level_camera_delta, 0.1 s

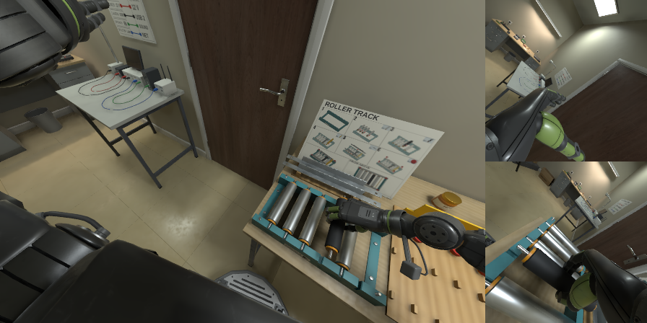R 313 531 199, -1 98 19, -83 -11 55, 33, tips 15 23 124, 24 70 125, 7 71 126, -10 42 56, -22 42 51. L -198 3 377, 47 -3 88, 88 2 -47, 96, tips 15 12 123, 21 -106 124, 4 -106 125, -13 -107 122, -28 -104 102. Base. Head 20 48. Camera 625, 0 75 66, 100 0 0

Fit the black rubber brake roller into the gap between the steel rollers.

R500498500500500500485t503530490i498486496m499484494r500499500l501499501 L500500500500500500500t500500500i500500500m500500500r500500500l500500500 B500500500
